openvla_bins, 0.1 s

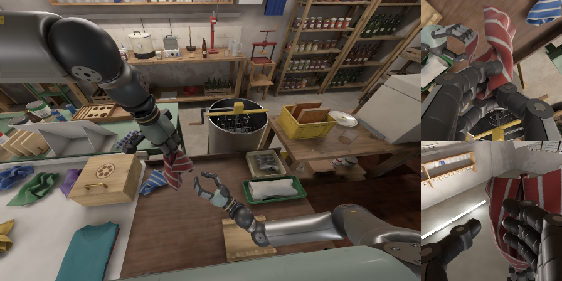R -44 167 622, -76 -60 27, -64 56 -53, 25, tips 0 -22 144, 23 21 147, 0 21 147, -23 21 147. L -132 25 463, 13 56 82, -78 -46 43, 0, tips 0 5 145, 23 3 144, 0 -10 149, -23 6 144. Base. Camera 778, 0 -69 -73

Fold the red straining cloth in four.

125 126 129 128 128 128 54 128 128 128 128 128 128 128 128 128 128 128 128 128 128 128 128 128 128 0 128 128 128 128 128 128 128 128 128 128 128 128 128 128 128
